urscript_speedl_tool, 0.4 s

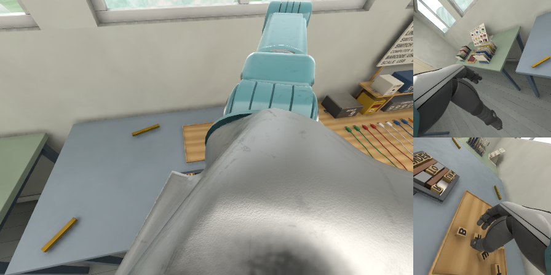R 107 599 497, 1 100 -1, -99 1 16, 36, tips 15 21 124, 24 72 125, 6 72 125. L -468 306 -235, 0 100 0, 94 0 -34, 96, tips 15 12 123, 21 -106 124, 4 -106 125. Base. Head -70 51. Camera 685, 0 77 63, 100 0 0

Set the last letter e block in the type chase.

speedl(in_tool([-0.173, -0.017, 0.034, -0.02, 0.01, 1.22]), a=5) # right
rq_move(160) # right
set_thumb([0.000, 0.000, 0.000]) # right
set_index([0.000, 0.000, 0.000]) # right
set_middle([0.000, 0.000, 0.000]) # right
speedl(in_tool([0.000, 0.000, 0.000, 0.00, 0.00, 0.00]), a=5) # left
rq_move(0) # left
set_thumb([0.000, 0.000, 0.000]) # left
set_index([0.000, 0.000, 0.000]) # left
set_middle([0.000, 0.000, 0.000]) # left
set_base([0.000, 0.000, 0.000])
set_head([0.00, 0.00])
